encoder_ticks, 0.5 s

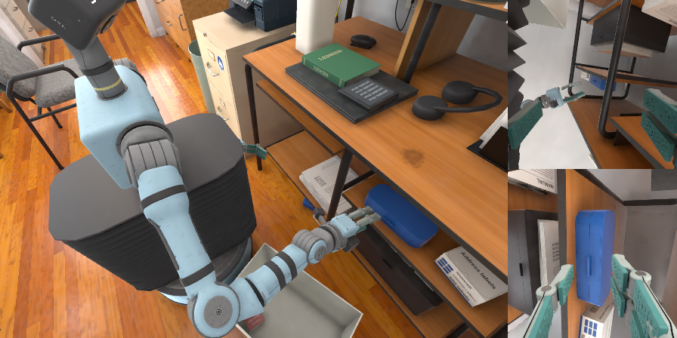R joints -15 60 102 34 -19 115, 471 -435 587, 90 4 -43, 43 3 90, 45. L joints -6 0 86 87 -68 -88, 350 0 497, 35 -93 -11, 91 37 -17, 110. Torso joints 16. Camera 89 -617 1247, 24 60 -76, 87 -47 -10
1880,2728,3212,2439,1835,3354,45,1983,2052,3027,3043,1269,1046,110,16

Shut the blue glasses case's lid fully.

1867,2734,3216,2427,1854,3375,45,1982,2052,3028,3041,1270,1047,110,16
